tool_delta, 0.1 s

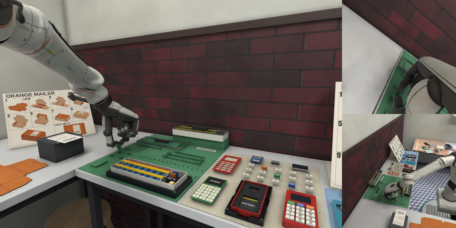R -205 281 787, 0 100 0, 55 0 84, 0, tips 25 52 155, 26 79 157, 9 62 94, -14 58 84, -30 58 76. Base. Camera 309, -1 20 98, 100 3 0

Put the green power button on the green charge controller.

R480491477t501503499i501497499m500501500r499501499l501500500 B500500500
